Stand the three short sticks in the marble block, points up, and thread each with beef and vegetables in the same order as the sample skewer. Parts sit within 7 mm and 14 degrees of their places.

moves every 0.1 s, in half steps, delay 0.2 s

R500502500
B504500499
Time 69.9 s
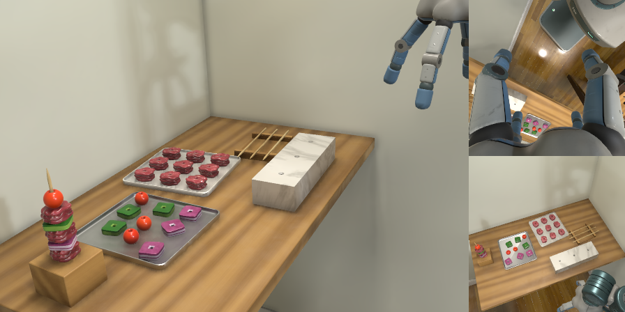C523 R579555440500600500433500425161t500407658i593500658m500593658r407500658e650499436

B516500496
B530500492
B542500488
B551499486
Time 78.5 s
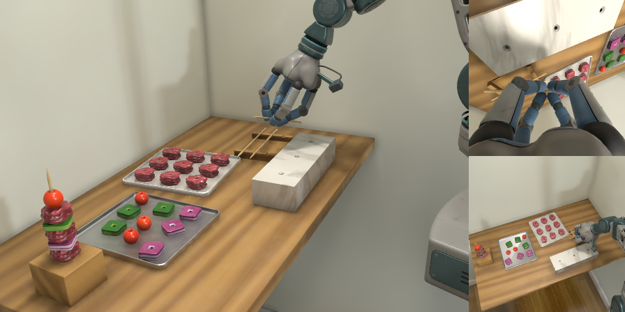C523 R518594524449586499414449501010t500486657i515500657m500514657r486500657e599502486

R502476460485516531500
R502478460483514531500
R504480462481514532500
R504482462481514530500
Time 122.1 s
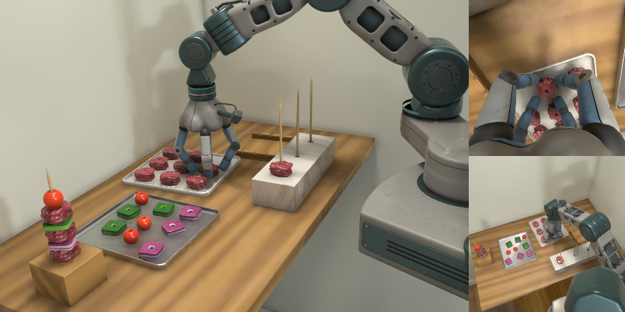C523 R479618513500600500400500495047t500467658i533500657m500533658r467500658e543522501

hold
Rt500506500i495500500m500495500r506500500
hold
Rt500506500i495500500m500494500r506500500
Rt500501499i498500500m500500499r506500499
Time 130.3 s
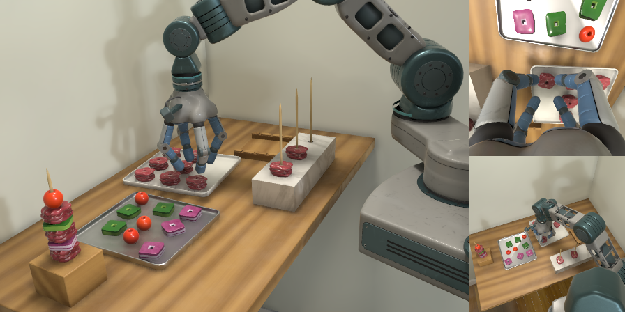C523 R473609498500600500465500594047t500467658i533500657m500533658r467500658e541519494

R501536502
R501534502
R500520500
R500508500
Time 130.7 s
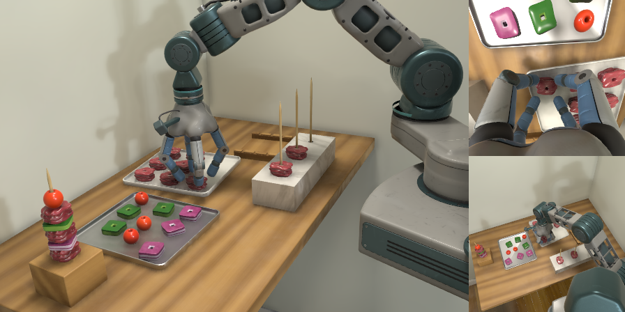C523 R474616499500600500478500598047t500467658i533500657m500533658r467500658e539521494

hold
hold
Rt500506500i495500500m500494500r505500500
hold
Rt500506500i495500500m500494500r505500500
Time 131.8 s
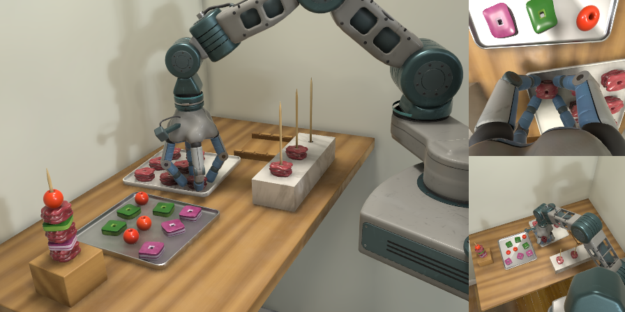C523 R473618499500600500478500598039t500471658i529500657m500530658r471500657e538521494

R519412508
R539408517500502500500
R558418524500504500500
R575430532500506500500
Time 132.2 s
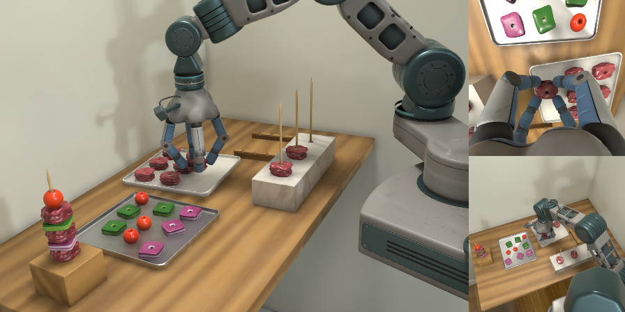C523 R475605500500600500479500598039t500471658i529500657m500530658r472500657e544517495

R582438536499506498500
R584444536499506498500
R584446536499506498500
R586448535499506498500
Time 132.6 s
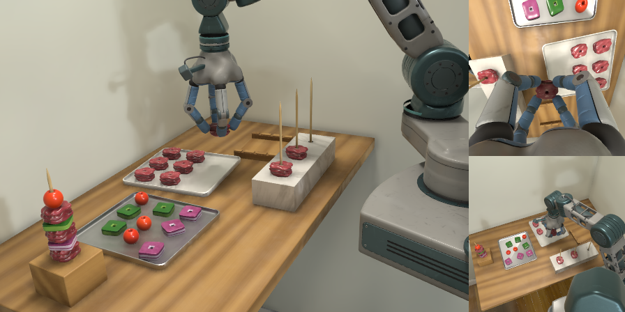C523 R490589506499600500482500598039t500471658i529500657m500530658r472500657e560508496

R584450536499506498500
R582452536499506498500
R584454536499506498500
R584456536499506498500
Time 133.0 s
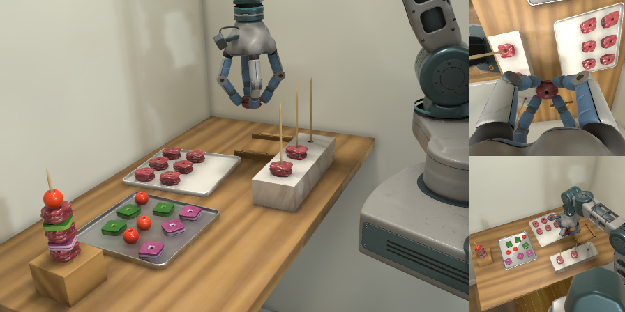C523 R510576514499600500487500599039t500471658i529500657m500530658r472500657e582501497

R581456534499506498500
R579458535499506498500
R579462535499504498500
R579464535499504498500
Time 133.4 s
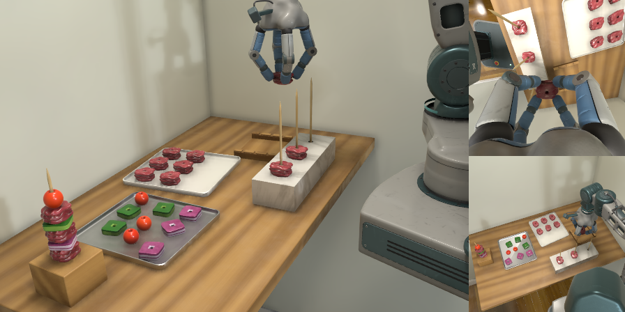C523 R527566522499600500492500600039t500471658i529500657m500530658r472500657e596499494

R579464535499506498500
R562474525
R530490513
hold
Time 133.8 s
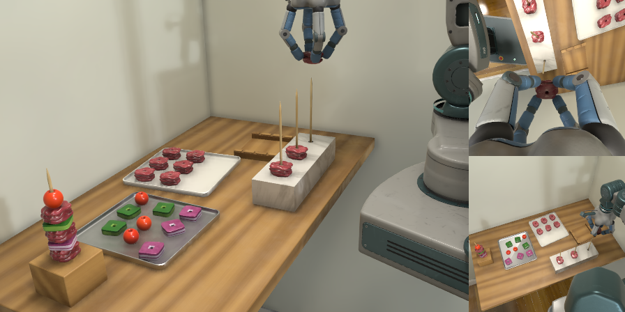C523 R542558528499600500495500600039t500471658i529500657m500530658r472500657e605498492

R498502501
hold
hold
hold
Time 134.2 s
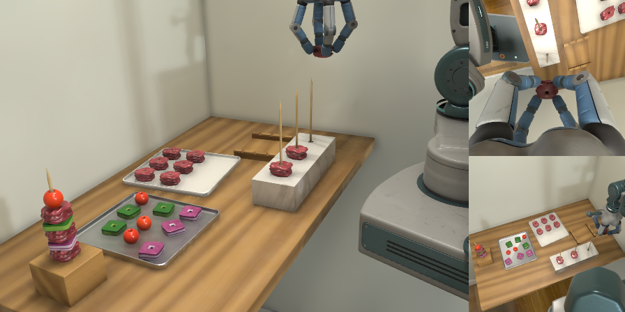C523 R546557530500600500495500600039t500471658i529500657m500530658r472500657e607498491

R486512485
R474524472
R466532464
R469532467
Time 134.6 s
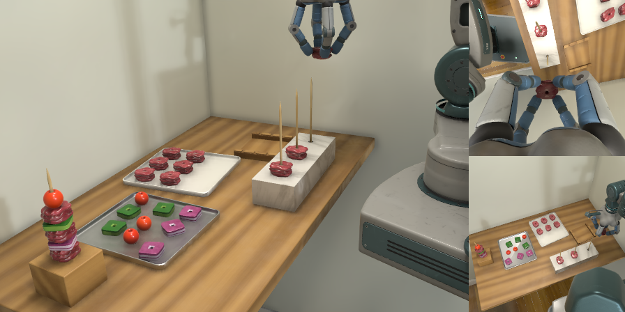C523 R544558528500600500495500600039t500471658i529500657m500530658r472500657e606498491

R479534476
R491534490
R499536496
R500544500
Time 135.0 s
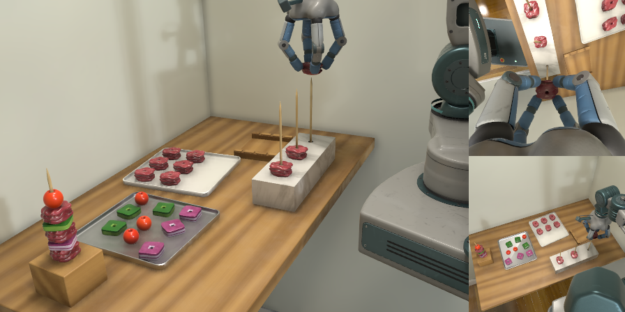C523 R539566522500600500495500600039t500471658i529500657m500530658r472500657e604498492

R500562500
R500582500
R502592499
R502590499
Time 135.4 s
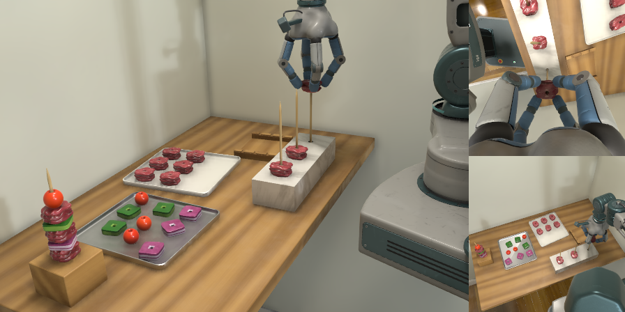C523 R538579522500600500495500600039t500471658i529500657m500530658r472500657e602498492

R502574499
R500554500e490510509
R500528500
hold
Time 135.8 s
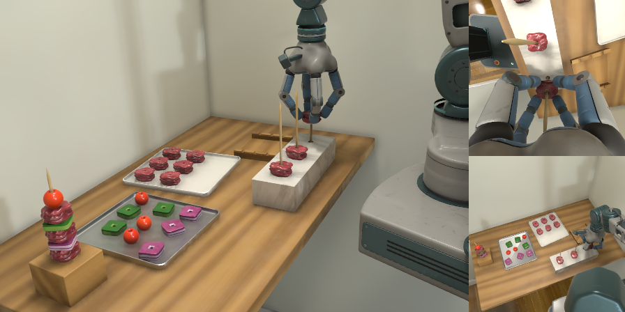C523 R538594522500600500495500600039t500471658i529500657m500530658r472500657e598500495

hold
R500502500
Rt500503499i497500499m500496498r503500499
R500498500t500501500i499500500m500499500r501500500
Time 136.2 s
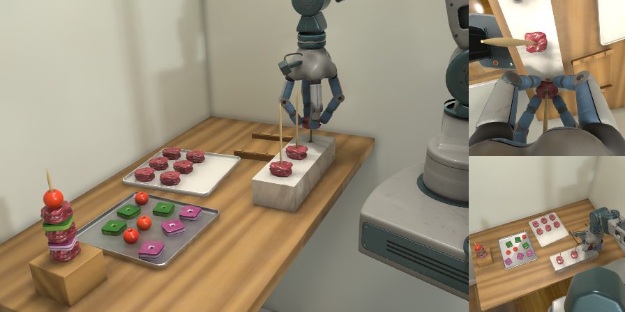C523 R539595522500600500495500600039t500471658i529500657m500530658r472500657e598500495

R500486500t500498500i502500500m500502500r498500500
R500466500t500496500i504500500m500504500r496500500
R500440500
R500414500t500497500i502500500r498500500
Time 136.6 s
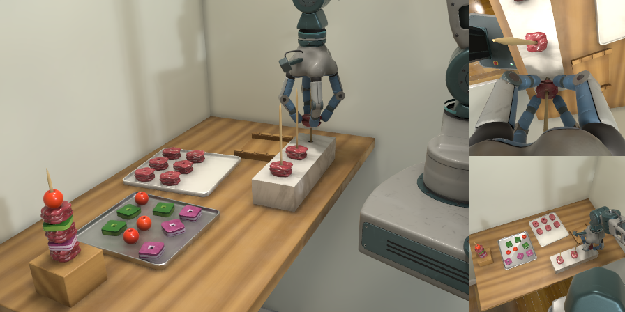C523 R539592522500600500495500600044t500469658i531500657m500532658r469500657e600500494

R497400497t500499500m500500499
R489398490m500499500
R474410478
R451436457499498498500
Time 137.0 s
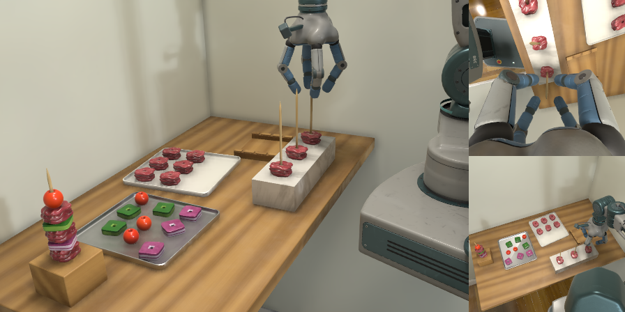C523 R538571521499600500495500600048t500467658i532500657m500533657r468500657e604499492

R432462439499496498500
R423484427500494500500
R421500426500494500500
R421514426500494500500
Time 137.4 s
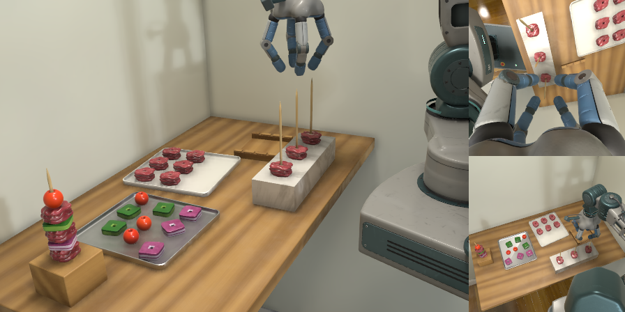C523 R525561509500600500493500600047t500467658i532500657m500533658r468500657e596499493

R421524428500496500500
R424532429500496500500
R426540432500494500500
R429548434
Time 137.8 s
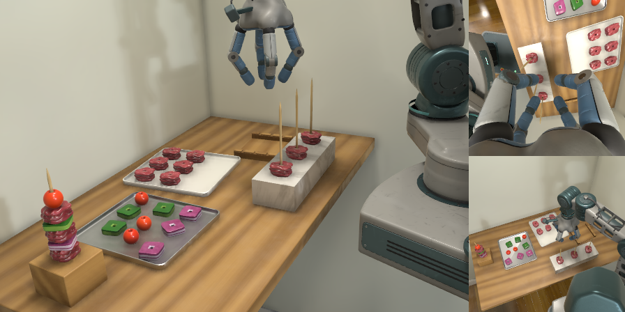C523 R511564496500600500490500599047t500467658i532500657m500533658r468500657e585499492

R431554435499496502500e430522485
R432556437499494502500
R435560441499494502500
R435564441501494502500
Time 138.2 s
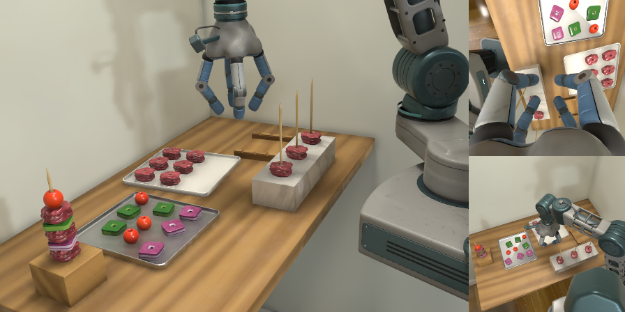C523 R494576480501600500486500599047t500467658i532500657m500533658r468500657e565504488

R437568442
R435568443499496502500
R435568443499494502500
R437566442501494502500e431546466
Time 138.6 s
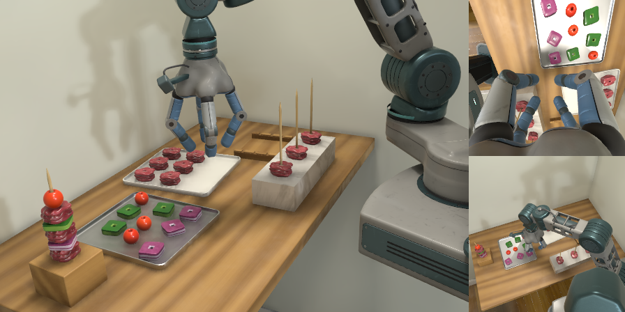C523 R480589467501600500482500598047t500467658i532500657m500533658r468500657e549510482

R440568445501496502500e433548466
R449574455499496502500
R463566468
R484536486
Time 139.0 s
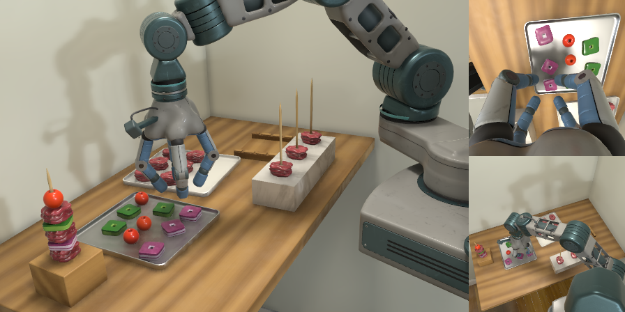C523 R468604456501600500479500598047t500467658i532500657m500533658r468500657e534519475

hold
R501500502
hold
R500504500t500501500m500499500
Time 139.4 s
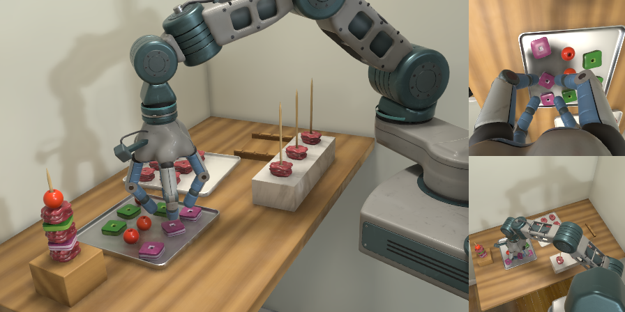C523 R465608454500600500479500598047t500467658i532500657m500533658r468500657e531521474

R501516502500504500500
R499532502500510500500
R499540502500512500500
R501540502
R501536502500502500500
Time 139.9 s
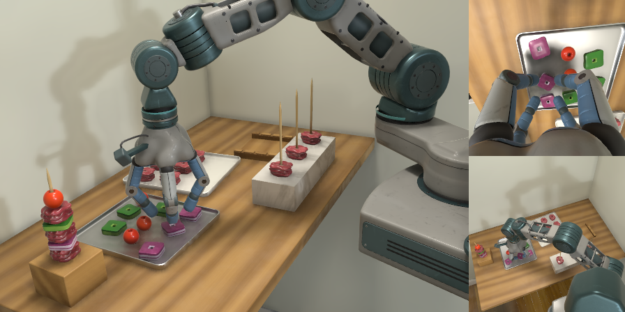C523 R465611454500600500482500598046t500467658i532500657m500532658r468500657e530522473

R500528500
R500516500
hold
R500502500
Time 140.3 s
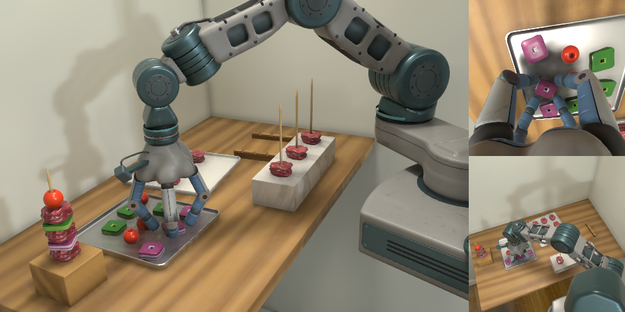C523 R465618454500600500485500599046t500468658i532500657m500532658r468500657e529525473

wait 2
Rt500506500i495500500m500494500r505500500
hold
Rt500506500i495500500m500494500r505500500
Rt500501499i495500500m500499499r505500500
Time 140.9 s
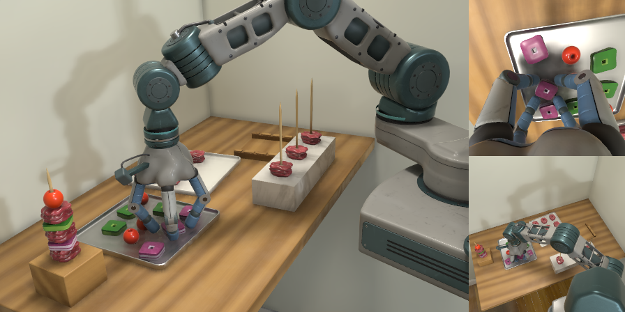C523 R465619454500600500485500599040t500471658i530500657m500529658r470500658e528525473

Rt500501499i495500500m500499499r500500499
Rt500505498i497500498m500494497r504500498
Rt500507498i495500497m500490497r507500497
Rt500505499i497500498m500493498r506500498
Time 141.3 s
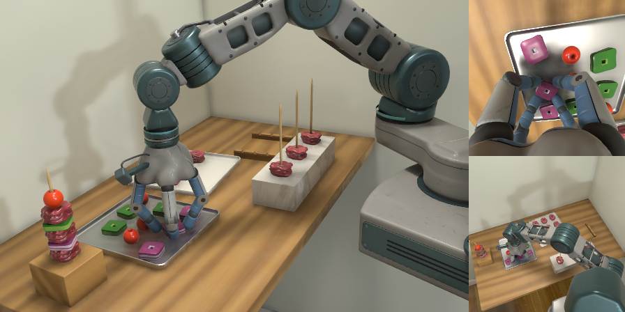C523 R465619454500600500485500599037t500472658i527500658m500528658r471500658e529525473

R500490500
R500464500
R505434503
R517412508500502500500
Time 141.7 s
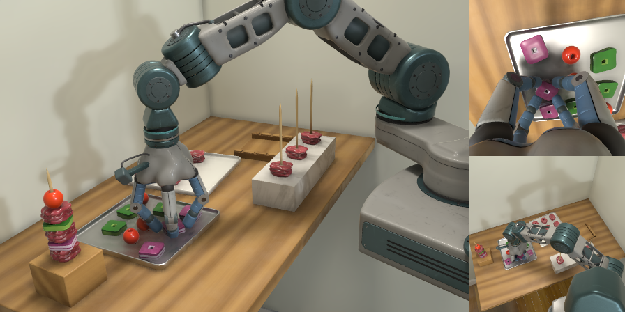C523 R465617454500600500485500599035t500474658i527500657m500528658r472500657e529523473

R532406519500504500500i496500498r506500498
R551412530500506500500t500505498i495500498m500492497
R568424538501506498500r507500498
R575432540501506498500
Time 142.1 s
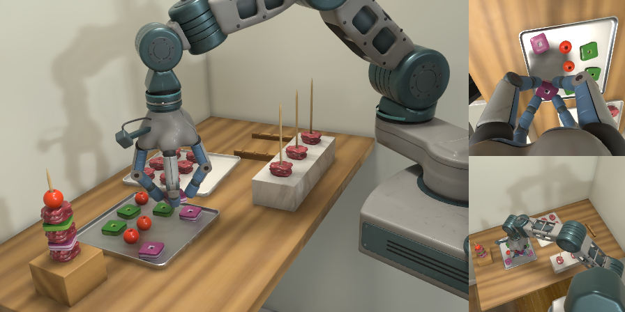C523 R470598457499600500487500599035t500474658i527500657m500528658r472500657e540514477

R575438542499506498500
R578440544499508498500
R578442544499508498500
R577444542499506498500
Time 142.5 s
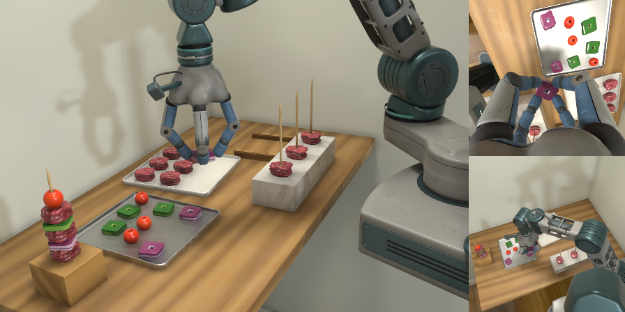C523 R483585464499600500490500600035t500474658i527500657m500527658r472500657e553507482

R578446544501506498500
R578448544501508498500
R575450542499508498500
R575454542499506498500
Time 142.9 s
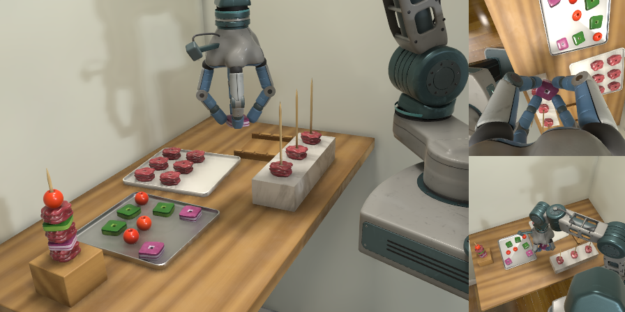C523 R499573473499600500495500600035t500474658i527500657m500527658r472500657e571501487

R575456542501506498500
R575458542501506498500
R561468534499504498500
R532486519
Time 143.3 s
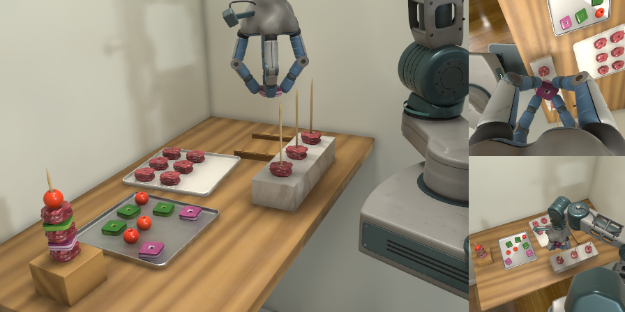C523 R517561483499600500501500600035t500474658i527500657m500527658r472500657e592498491

R508498506
hold
hold
R489516488
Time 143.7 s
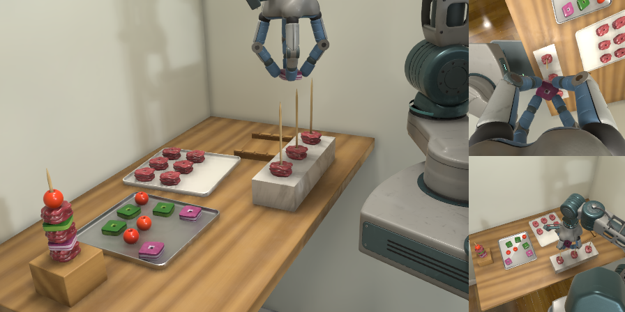C523 R523557487499600500502500600035t500474658i527500657m500527658r472500657e596498491

R478530479
R475538476i495501498m499492497r507501497
R480536478
R488534487500500500500
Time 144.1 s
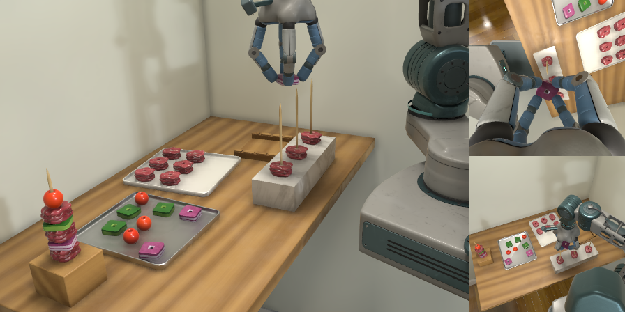C523 R521560485500600500502500600035t500474658i527500657m500527658r472500657e593498491

R497532495i495501498r507501497
R500536500i495501498r507501497
R501546502i495501498r507501497
R500564500i495501499m499492498r507501498
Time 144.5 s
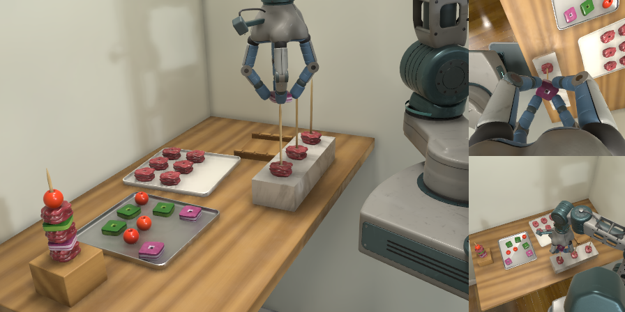C523 R518567482500600500502500600035t500474658i527500657m500527658r473500657e590498491

R499578498i495501499m499492498r507501498e490510492
R500584500i495501498m499492497r507501497
R502582499i495501498m499492497r507501497
R500568500i495501498m499492497r507501497
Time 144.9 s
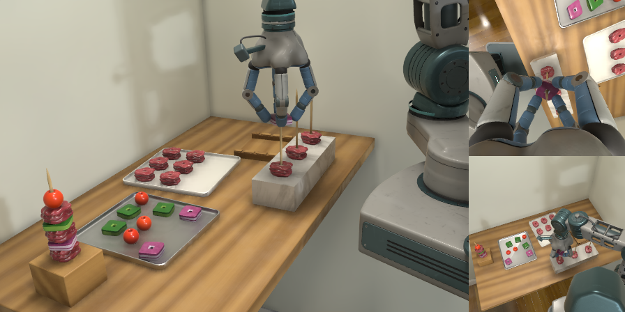C523 R518580482500600500502500600035t500474658i527500657m500527658r473500657e588499490

R500550500i495501498m499492497r507501497
R500526500i495501498m499492497r507501497
Ri495501498m499492497r507501497
Rt500504499i495501498m499492497r507501498
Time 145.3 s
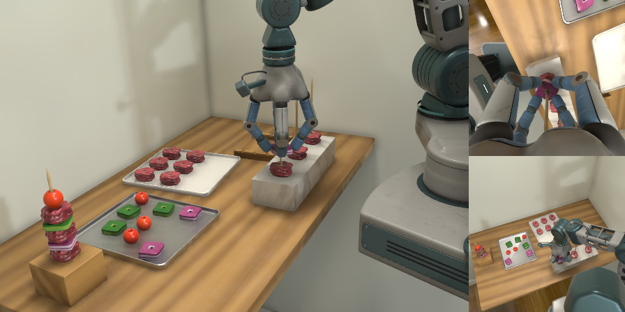C523 R518594482500600500502500600034t500474658i527500657m500527658r473500657e584501489

Ri495502498m499492497r507502498
Ri495502498m499492497r507502497
Ri495502498m499492497r507502497
Rt500504499i496501499m499493498r506501498
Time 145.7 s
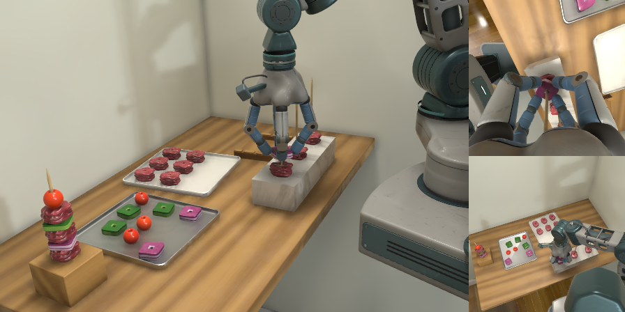C523 R518595482500600500502500600035t500474658i527500657m500527658r472500657e583501489

R500500500t500501499i498501499m500497499r503501499
R500496500t500499500i501500500m500501500r499500500
R500478500t500497500i503500500m500503500r497500500
R500454500t500495500i505500500m500505500r495500500
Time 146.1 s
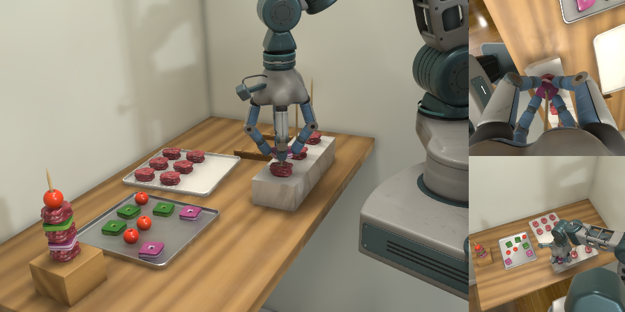C523 R518595482500600500502500600036t500473658i527500657m500528658r472500657e584501489

R500426500t500492500i508500500m500507500r492500500
R500404500i505500500m500505499r495500500
R493394498i503500500
R482398494499496498500t500499499
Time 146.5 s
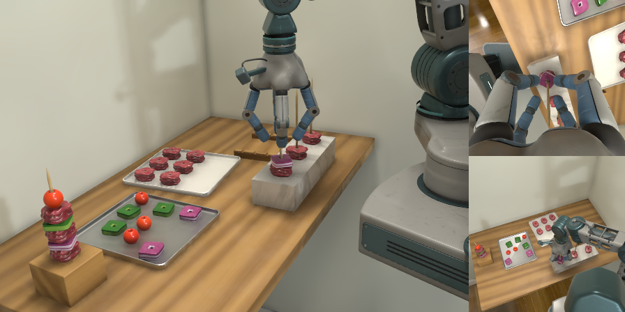C523 R518583482499600500502500600048t500466658i533500657m500534658r466500658e588499490

R452438484499490498500
R419488474502484499500
R403528468502482499500
R402548466500480500500
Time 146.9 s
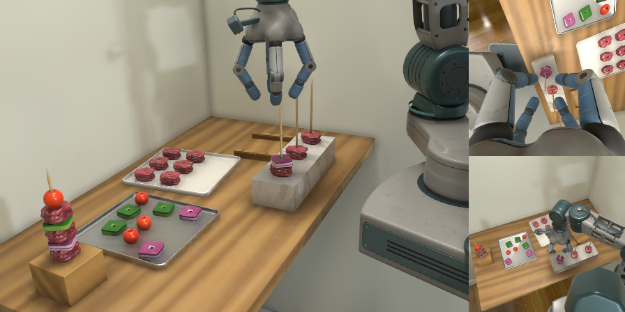C523 R514565480499600499499501600052t500464657i535500657m500535657r465500657e585499490

R407560469500480500500
R411568469500480500500
R416574472501480502500
R421578475501480502500e420540480
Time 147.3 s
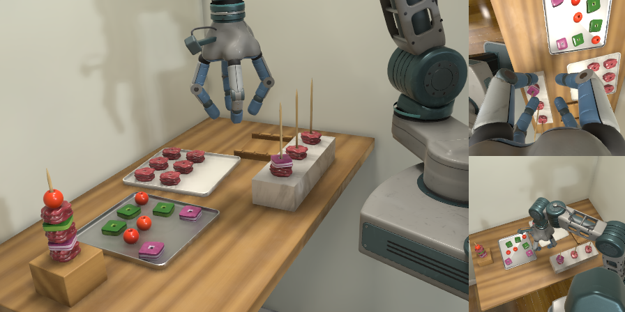C523 R491575472501600500483500599052t500464657i535500657m500535657r465500657e559505485

R434586478501484502500e433544482
R450596482501488502500
R470598489499492502500
R482596494
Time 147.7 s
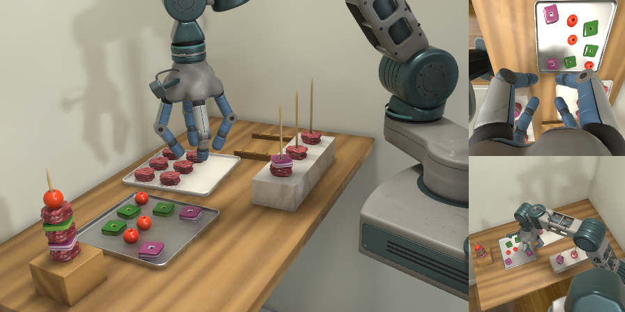C523 R476592467501600500471500596052t500464657i535500657m500535657r465500657e543513481

R494568500
R498532501
hold
hold
